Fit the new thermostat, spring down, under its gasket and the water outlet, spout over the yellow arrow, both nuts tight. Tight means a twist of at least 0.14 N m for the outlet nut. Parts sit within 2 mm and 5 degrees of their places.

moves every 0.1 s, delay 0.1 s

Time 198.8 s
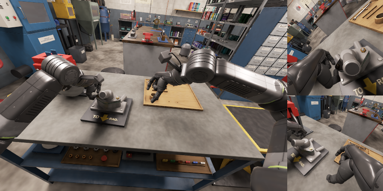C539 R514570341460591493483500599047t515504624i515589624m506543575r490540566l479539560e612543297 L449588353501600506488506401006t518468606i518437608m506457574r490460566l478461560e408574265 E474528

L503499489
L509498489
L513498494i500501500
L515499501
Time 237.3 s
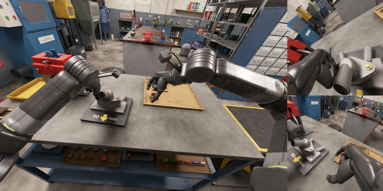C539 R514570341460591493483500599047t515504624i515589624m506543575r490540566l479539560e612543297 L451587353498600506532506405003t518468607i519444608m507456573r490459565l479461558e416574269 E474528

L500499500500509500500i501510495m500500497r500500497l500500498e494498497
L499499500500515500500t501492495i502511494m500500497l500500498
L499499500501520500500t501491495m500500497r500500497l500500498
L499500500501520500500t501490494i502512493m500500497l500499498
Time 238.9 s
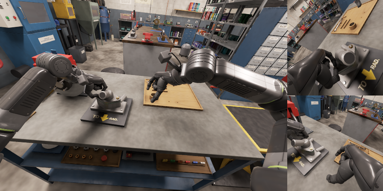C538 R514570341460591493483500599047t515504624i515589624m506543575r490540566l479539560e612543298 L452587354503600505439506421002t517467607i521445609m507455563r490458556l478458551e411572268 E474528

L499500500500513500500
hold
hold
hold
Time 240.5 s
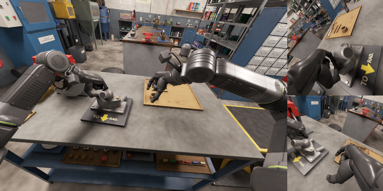C539 R514570341460591493483500599047t515504624i515589624m506543575r490540566l479539560e612543297 L452587354504600504428506431002t518467608i521445609m507455563r490457556l478458551e413571268 E474528

Lt500503500i500497500
Lt500503500i500497500
Lt499506500i499492500m500501502r500501502l500501501
Lt499503499i498493499m500501506r500502504l500502504
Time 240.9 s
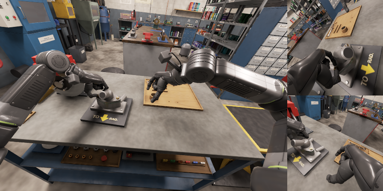C539 R514570341460591493483500599047t515504624i515589624m506543575r490540566l479539560e612543297 L452587353504600504428506431007t518470608i521442609m507455563r490457556l478458551e413571268 E474528

L499498498t500500499i498495499l501503504
Lt500497499i498499499m499500506r500501506l501501505
Lm499500506
Lt500498500i499500500r500500504l500500502
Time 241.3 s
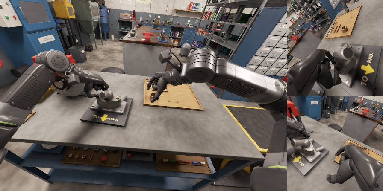C539 R514570341460591493483500599047t515504624i515589624m506543575r490540566l479539560e612543297 L452587353504600504428506431011t518472606i519436608m506456570r490459562l478461556e413571268 E474528

Lm500500503l500500502
Lr500500502
Ll501500502
hold
L500499499500498500500r500500501
L499500498500492500500
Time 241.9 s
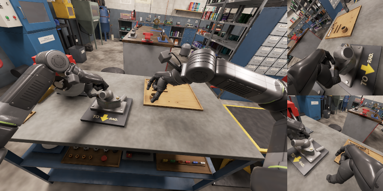C539 R514570341460591493483500599047t515504624i515589624m506543575r490540566l479539560e612543297 L452587353504600504428506431009t518470607i518435608m506456574r490459565l479461559e413571268 E474528

L499501498501484500500
L498500498501480500500
L499499498500479499500
L499499498500479500500
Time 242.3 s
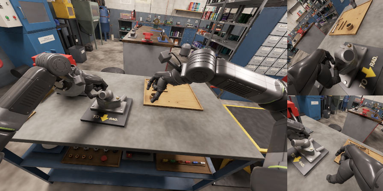C539 R514570341460591493483500599047t515504624i515589624m506543575r490540566l479539560e612543297 L452587353503600505444506417009t518470607i518435608m506456574r490459566l479461559e410574266 E474528

L500499498500479500500
L500499498500480500500
L500499498500480500500
L499499499500479500500
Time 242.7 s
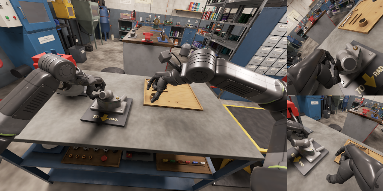C539 R514570341460591493483500599047t515504624i515589624m506543575r490540566l479539560e612543297 L452587353502600506466506406009t518470607i518435608m506456574r490459566l479461559e409575266 E474528

L499499499500479500500
L500499498500479500500
L500499498500479500500
L500498498500479500500
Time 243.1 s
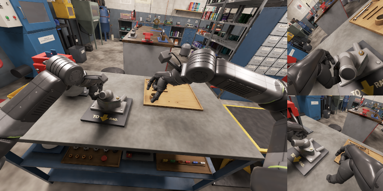C539 R514570341460591493483500599047t515504624i515589624m506543575r490540566l479539560e612543297 L452588353500600506494506400009t518470607i518435608m506456574r490459566l479461559e411575266 E474528

L499498498500480500500
L499499498500480501500
L499500498500481501500
L500500499500488500500
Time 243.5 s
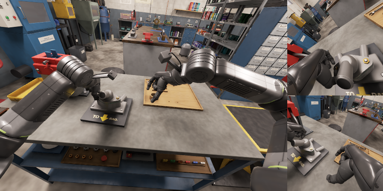C539 R514570341460591493483500599047t515504624i515589624m506543575r490540566l479539560e612543297 L451588353499600506522506403009t518470607i518435608m506456574r490459566l479461559e414575268 E474528

L500499499500495500500
hold
hold
L500499498500501500500
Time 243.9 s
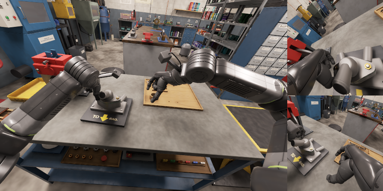C539 R514570341460591493483500599047t515504624i515589624m506543575r490540566l479539560e612543297 L451588353498600506533506406009t518470607i518435608m506456574r490459566l479461559e416574269 E474528

L499498499501507500500t500499499i500501499e494498498
L499498499501512500500t500495498i500504498m500500499r500500498l500500499
L498498500501516500500t500499500i500501500m500500501r500501500l500500501
L499498499500517500500t500496499i500504499m500500499r500500499l500500499
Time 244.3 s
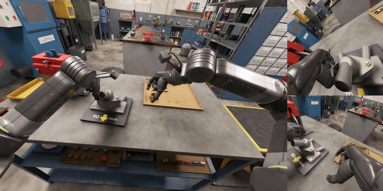C539 R514570341460591493483500599047t515504624i515589624m506543575r490540566l479539560e612543297 L451587353498600507523507403006t518468605i518437606m506457573r490459565l479461559e414574269 E474528

L499498499500517500500t501493497i501507497m500500497r500500497l500500497
L499499499500516500500r500500497l501500497
L497499499500516499500t500502501i500497502m500500502r500500502l500500501
L494499500500515499500t499503501m500500502r500500502l500500502
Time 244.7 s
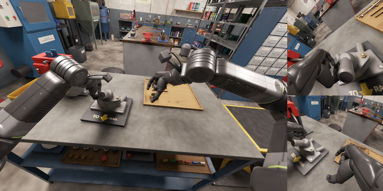C539 R514570341460591493483500599047t515504624i515589624m506543575r490540566l479539560e612543297 L451588353499600506500506400001t518466605i519443604m506457571r490460563l479461557e411575267 E474528

L492499500500510500500t499504501i499495503m500500502r500500502
L493499498t499502501m500500501r500500501l500500501
L498498493
L502499490t500499500
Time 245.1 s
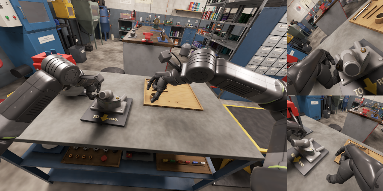C539 R514570341460591493483500599047t515504624i515589624m506543575r490540566l479539560e612543297 L449587352500600506488506401007t517469607i518438608m506457574r490460566l478461559e408575265 E474528

L505499491
L506499495
hold
hold
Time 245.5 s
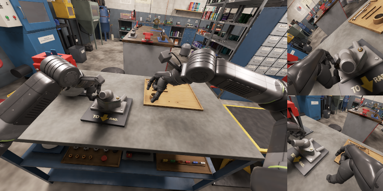C539 R514570341460591493483500599047t515504624i515589624m506543575r490540566l479539560e612543297 L451587351500600507489507401008t517469607i517435609m506457574r490460566l478461559e408576264 E474528

Li500504499
Li501505499
Li501505498
L503501497i501506498
L506501497499501499500
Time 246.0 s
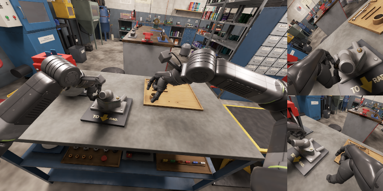C539 R514570341460591493483500599047t515504624i515589624m506543575r490540566l479539560e612543297 L451587350500600507489507401008t517468607i517435609m506457574r490460566l478461559e408576265 E474528

L509501499i501506498
L509501503i501507498
L506501507
L501499510i501505498
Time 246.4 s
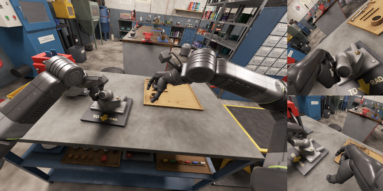C539 R514570341460591493483500599047t515504624i515589624m506543575r490540566l479539560e612543297 L454588351501600506488506401005t517468607i518439607m506457574r490460566l478461559e410576266 E474528

L494499509i500498500
L489499505i499497501
L485499500i499496501
L484500495
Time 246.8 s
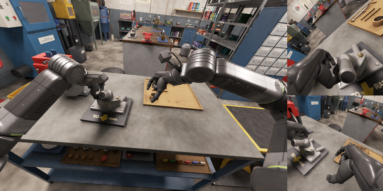C538 R514570341460591493483500599047t515504624i515589624m506543575r490540566l479539560e612543298 L452587355501600506487506401007t522470608i518439607m506457574r490460566l478461559e411575267 E474528

L487500491t494498498
L496500488t495498498
L506499489t499500499
L512498492t501500500
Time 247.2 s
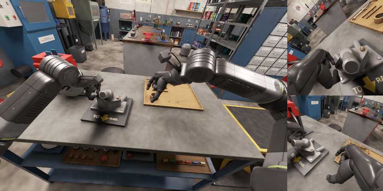C539 R514570341460591493483500599047t515504624i515589624m506543575r490540566l479539560e612543297 L450588351501600506488506401006t516468606i518437608m506457574r490460566l478461559e409576265 E474528

L514498498i500501500
L514499503i501504499
L507500507
L500499510
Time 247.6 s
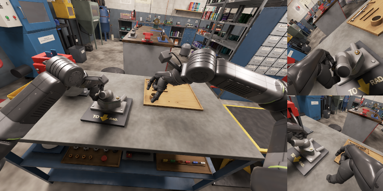C539 R514570341460591493483500599047t515504624i515589624m506543575r490540566l479539560e612543297 L454588352501600506488506401006t517469606i518437608m506457574r490460566l478461559e411576266 E474528

L494499509
L489499505i499500500e497494500
L485499500
L484500495
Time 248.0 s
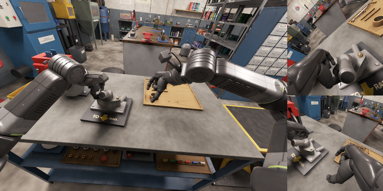C538 R514570341460591493483500599047t515504624i515589624m506543575r490540566l479539560e612543297 L452588355501600506487506401008t521471607i518438608m506457574r490460566l478461559e411574267 E474528

L488500491t494497499
L496500488500500500500t495497499
L506498488t499499500
L512498492t501501500
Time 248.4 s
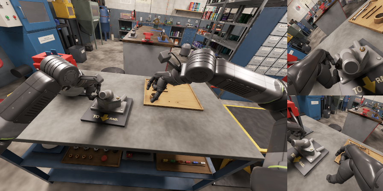C539 R514570341460591493483500599047t515504624i515589624m506543575r490540566l479539560e612543297 L450588351501600506488506401005t516468606i518438608m506457574r490460566l478461559e408575265 E474528

L515499498i500501499
L515500503t501501500
L506500507i500504498
L500499510i500501500
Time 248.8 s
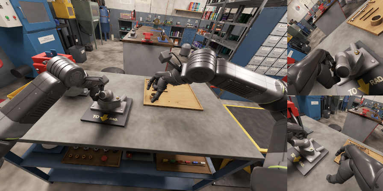C539 R514570341460591493483500599047t515504624i515589624m506543575r490540566l479539560e612543297 L454588352501600506488506401007t517469606i518437607m506457574r490460566l478461559e410575266 E474528

L493499509
L488499506
L485499500
L485499495t496498499
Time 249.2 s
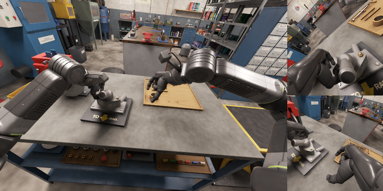C538 R514570341460591493483500599047t515504624i515589624m506543575r490540566l479539560e612543298 L452588355501600505487506401009t522471607i518437608m506457574r490460566l478461559e411574267 E474528

L488500491t494497499
L496500488t495497499
L506499488t499499500
L512498491t501500500
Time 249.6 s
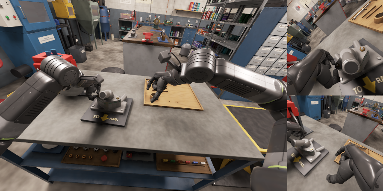C539 R514570341460591493483500599047t515504624i515589624m506543575r490540566l479539560e612543297 L450588351501600506488506401006t516468606i518436608m506457574r490460566l478461559e408576264 E474528

L514498498
L512500503
L506500508i501504499
L500499510
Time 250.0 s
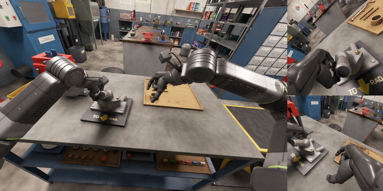C539 R514570341460591493483500599047t515504624i515589624m506543575r490540566l479539560e612543297 L454588352501600506488506401006t517468606i518437608m506457574r490460566l478461559e410576266 E474528

L494499509i500501500
L488499505
L485499500i500499500
L484500495
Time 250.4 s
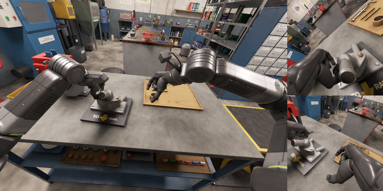C538 R514570341460591493483500599047t515504624i515589624m506543575r490540566l479539560e612543298 L452588355501600505487506401008t522471607i518438608m506457574r490460566l478461559e411574267 E474528

L487500491t494497499
L495500488t495497498
L506499488t499499499
L512498492t501500500
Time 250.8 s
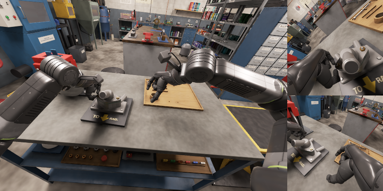C539 R514570341460591493483500599047t515504624i515589624m506543575r490540566l479539560e612543297 L450588351501600506488506401006t516468606i518436608m506457574r490460566l478461559e408576264 E474528

L514498498
L514499503i501504499
L507500507t500501500i500505498
L500498510i500501499
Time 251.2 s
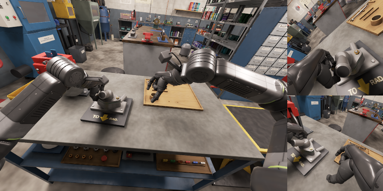C539 R514570341460591493483500599047t515504624i515589624m506543575r490540566l479539560e612543297 L454588352501600506488506401006t518468606i518437608m506457574r490460566l478461559e410576266 E474528

L493498509
L488499505
L485500500
L485500496t497498499
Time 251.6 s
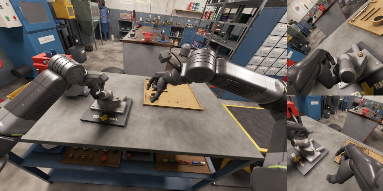C538 R514570341460591493483500599047t515504624i515589624m506543575r490540566l479539560e612543298 L452588355501600506487506401009t521471607i518437607m506457574r490460566l478461559e411575267 E474528

L488500494t495497498
Lt496497499
Lt499499500
hold
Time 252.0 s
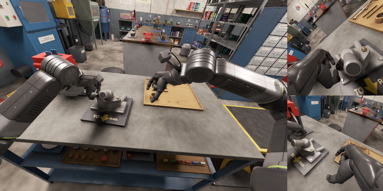C539 R514570341460591493483500599047t515504624i515589624m506543575r490540566l479539560e612543297 L449588353501600506488506401006t516468606i518437607m506457574r490460566l478461559e409575265 E474528

Lt501501500
L500499499500499500500t501502500i500499501
L504498499501493500500
L509496499501487500500e507495505
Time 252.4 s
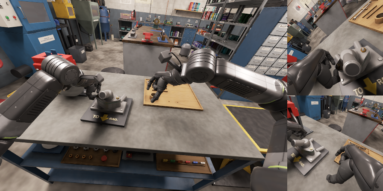C539 R514570341460591493483500599047t515504624i515589624m506543575r490540566l479539560e612543297 L449588353501600506489506401007t517469606i518437608m506457574r490460566l478461559e409575265 E474528

L509496498501484500500
L504496498500482500500
L500499498500482500500
L500499499500482500500
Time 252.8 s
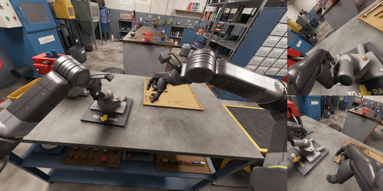C538 R514570341460591493483500599047t515504624i515589624m506543575r490540566l479539560e612543297 L452587353499600506511506401008t518470606i518437608m506457574r490460566l478461559e411574267 E474528

L500500499500483500500
L500500498500484500500
L499500498500489500500
hold
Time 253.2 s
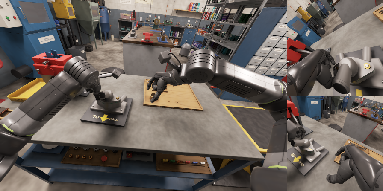C538 R514570341460591493483500599047t515504624i515589624m506543575r490540566l479539560e612543297 L452588353498600506533506406008t518470606i518437608m506457574r490460566l478461559e415574269 E474528

hold
hold
L500499499t500495500i500505500
L500499499500500501500
Li500506500
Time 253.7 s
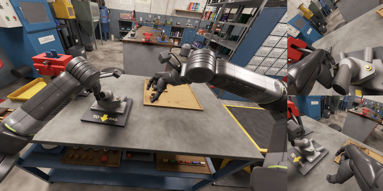C538 R514570341460591493483500599047t515504624i515589624m506543575r490540566l479539560e612543297 L451588353498600506535506407007t518469606i518437608m506457574r490460566l478461559e416574270 E474528

L500499499t500502500i501506500
Li501506499
Lt501497498i501504498
L500499498500501500500i501503497m500500499r500500499l501500499
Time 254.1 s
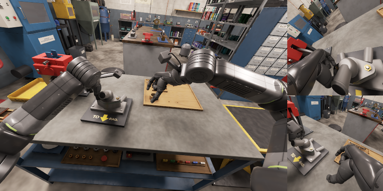C538 R514570341460591493483500599047t515504624i515589624m506543575r490540566l479539560e612543297 L451588353497600506535507407003t517469607i519444609m506457574r490460566l478461559e416573270 E474528

Lt500495498i500504498m500500498r500500498
Li501505498l501500498
Lt500495497i501506497m500500498r500500498
Li501507496m500500498r500499498l500500498
Lt500494497
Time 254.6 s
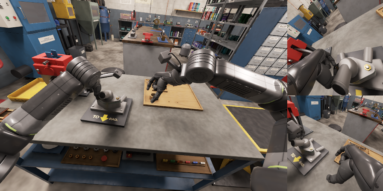C538 R514570341460591493483500599047t515504624i515589624m506543575r490540566l479539560e612543297 L452588353497600506535507406002t518467607i519443608m506457571r490460563l479461557e416573270 E474528

L500500499500501500500
Lt501493496i502508495m500500499r500500499l500499499
hold
Lt500491495i502510495m500500498r500500499
L500499499500501500500
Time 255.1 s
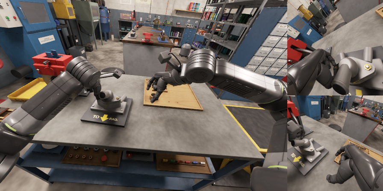C538 R514570341460591493483500599047t515504624i515589624m506543575r490540566l479539560e612543297 L452588353497600506534506406002t518467607i519443608m506457569r490459562l479460556e416573270 E474528

hold
Lt500489494i502511493r500500499l500500499
L500500499500501500500
Lt501488493i503512492m500499499r500499498
hold
L499500499500501500500t501487493i503513492
